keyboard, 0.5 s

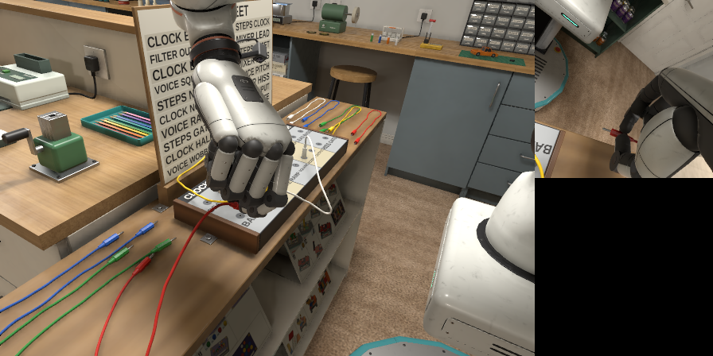R -26 296 403, -19 97 -16, 69 2 -72, 0, tips 25 53 155, 27 78 157, 9 64 89, -14 61 80, -32 60 72. Base. Camera 421, 3 51 86, 100 -6 0

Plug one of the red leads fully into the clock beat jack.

> a29 r4 w54 k6 e17 j10
